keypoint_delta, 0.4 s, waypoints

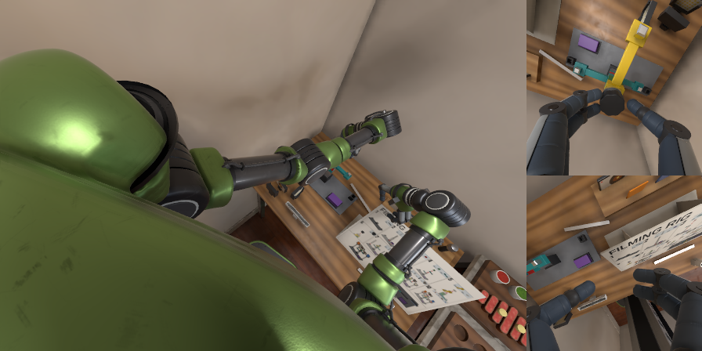R 463 709 207, 8 100 1, 32 -2 -95, 46, tips 0 -32 129, 12 31 131, -12 31 131. L 352 729 471, 0 100 0, -83 0 56, 35, tips 0 26 145, 12 -25 146, -12 -26 146. Base. Camera 1029, 0 90 43, 100 0 0

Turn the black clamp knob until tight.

R500500500501500495498500504t500499500i500500500m500499500 L501500501528500497472500501t500487496i500510498m500510498 B500500500
